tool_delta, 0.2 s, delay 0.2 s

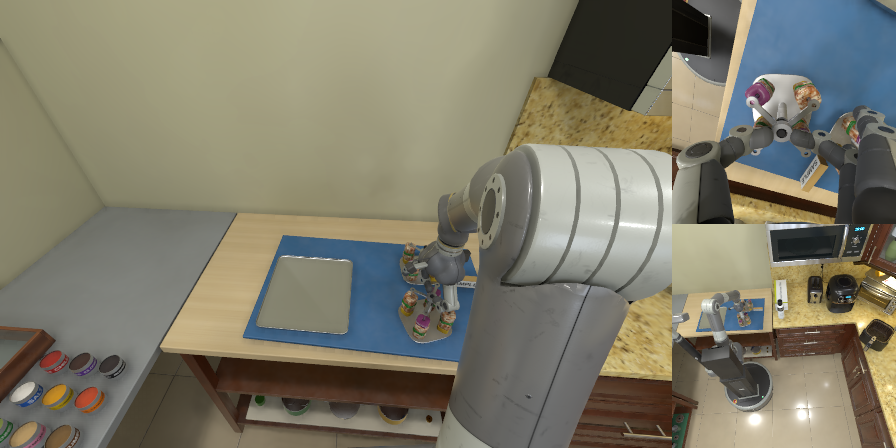R 260 627 474, 0 100 0, -24 0 97, 20, tips 0 -25 158, 30 98 175, 0 18 160, -30 98 175. Base. Head -2 39. Camera 753, 0 63 78, 100 0 0

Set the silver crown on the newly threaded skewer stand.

R500500516500500500485t500505497i500500500m500492496r500500500 B500500500
